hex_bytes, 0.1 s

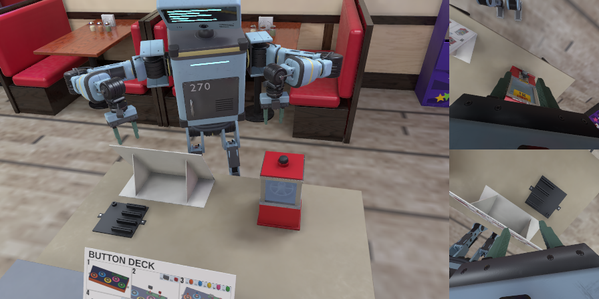R -419 725 1112, 10 99 -14, -84 1 -55, 60. L 171 734 1217, 0 100 -1, 100 0 5, 52. Base. Camera 1074, -3 58 81, 100 5 0

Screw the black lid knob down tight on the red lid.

80080080080080080073780880280080080080087D800800800
